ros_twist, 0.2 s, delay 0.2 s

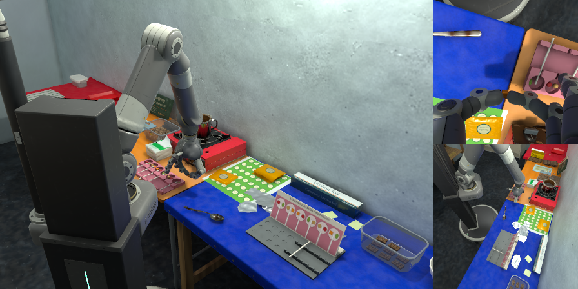R 487 -112 79, 2 6 -100, 43 90 6, 5, tips 0 -16 157, 30 99 175, 0 12 160, -30 97 176. Base. Camera -798 -481 917, 87 17 -46, 19 -98 -1

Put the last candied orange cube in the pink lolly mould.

twist: {linear: {x: 0.089, y: 0.140, z: -0.065}, angular: {x: 0.00, y: 0.00, z: 0.00}}
gripper: {position: 0.000}
thumb: {thumb_x: 0.000, thumb_y: 0.000, thumb_z: 0.000}
index: {index_x: 0.000, index_y: 0.000, index_z: 0.000}
middle: {middle_x: 0.000, middle_y: 0.000, middle_z: 0.000}
ring: {ring_x: 0.000, ring_y: 0.000, ring_z: 0.000}
cmd_vel: {linear: {x: 0.000, y: 0.000}, angular: {z: 0.00}}
